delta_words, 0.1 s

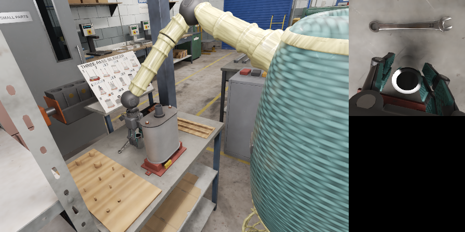R -233 578 796, 0 100 -1, 57 0 82, 60. Base. Camera 627, -4 49 87, 100 7 0

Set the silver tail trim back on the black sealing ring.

R right 1 tipaway 0 close 27 B500500500
